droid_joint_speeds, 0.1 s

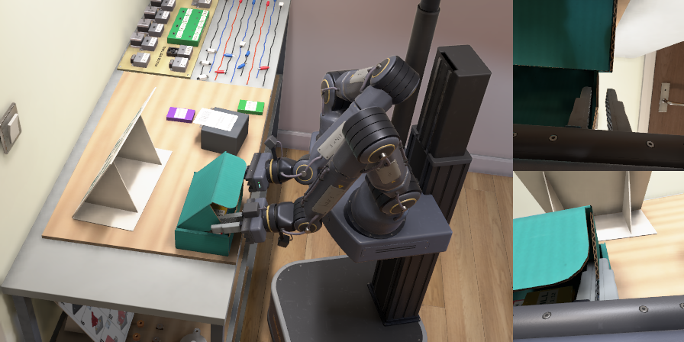R joints -92 71 -44 118 -75 41 157, 439 -2 105, 88 -37 -29, -40 -91 -6, 2. L joints 10 26 -4 138 -28 -53 -12, 489 186 114, 90 -30 -32, 32 95 2, 18. Torso joints 471. Base. Camera 697 1329 1330, -19 -72 -67, -98 20 6

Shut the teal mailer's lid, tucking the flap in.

[0.00, 0.00, 0.00, 0.00, 0.00, 0.00, 0.00, 1.00, -0.27, -0.94, -0.15, 0.03, -0.13, 1.26, -0.45, 0.84, -0.001, 0.000, 0.000, 0.00]
